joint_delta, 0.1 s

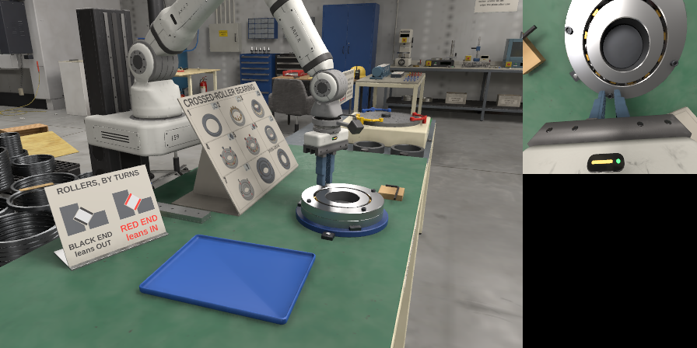R joints -3 47 101 0 33 17, 608 25 65, 0 0 -100, -24 -97 0, 15. Torso joints 603. Base. Camera 1012 -834 389, -54 78 -31, 83 56 -1

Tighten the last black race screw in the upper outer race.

R502501498505504218500
